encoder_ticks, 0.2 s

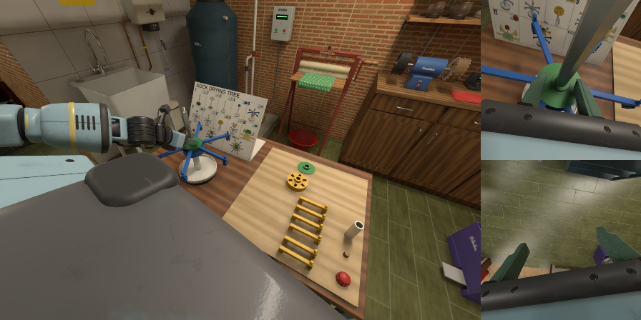R joints 114 74 -72 112 -76 114 -79, 367 -403 1197, 1 1 -100, 86 51 1, 110. L joints 69 105 -81 121 -144 28 65, 409 550 1010, 75 12 -64, 17 -99 1, 46. Torso joints 495. Base. Head 39 44. Camera 109 52 1423, 56 46 -69, 63 -78 0
3342,2891,1233,3319,1186,3350,1146,110,2835,3246,1130,3429,406,2361,2787,46,495,0,0,2048,2492,2544

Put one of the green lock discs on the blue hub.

3341,2892,1233,3319,1186,3350,1146,110,2821,3325,1146,3495,440,2334,2758,46,495,0,0,2048,2492,2543
